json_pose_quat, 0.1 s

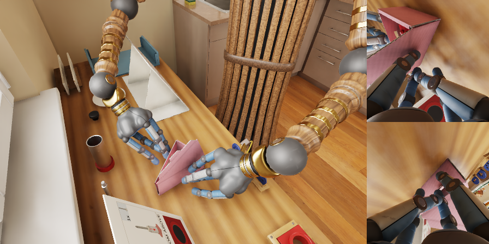R 679 -174 46, 8 64 -76, 9 76 65, 0, tips 0 28 160, 32 5 190, -2 35 190, -28 4 189. L 721 -6 53, 5 -70 -71, -65 51 -56, 0, tips 0 -26 162, 30 -5 189, -1 -35 190, -32 -3 189. Base. Camera 1064 135 646, -64 -34 -69, -44 90 -4
{"right": {"position": [0.679, -0.174, 0.046], "rotation": [0.021, 0.055, 0.937, 0.343], "gripper": 0.000, "thumb": [0.000, 0.028, 0.160], "index": [0.032, 0.005, 0.190], "middle": [-0.002, 0.035, 0.190], "ring": [-0.028, 0.004, 0.189]}, "left": {"position": [0.721, -0.006, 0.053], "rotation": [0.110, 0.333, -0.862, 0.365], "gripper": 0.000, "thumb": [0.000, -0.026, 0.162], "index": [0.030, -0.005, 0.189], "middle": [-0.001, -0.035, 0.190], "ring": [-0.032, -0.003, 0.189]}, "base": [0.000, 0.000, 0.000]}

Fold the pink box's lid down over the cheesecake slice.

{"right": {"position": [0.678, -0.167, 0.045], "rotation": [0.020, 0.056, 0.937, 0.343], "thumb": [0.000, 0.029, 0.158], "middle": [-0.001, 0.034, 0.190], "ring": [-0.034, 0.004, 0.190]}, "left": {"position": [0.718, -0.013, 0.052], "rotation": [0.117, 0.327, -0.862, 0.371], "thumb": [0.000, -0.030, 0.158], "index": [0.032, -0.005, 0.190], "middle": [-0.001, -0.033, 0.189]}}
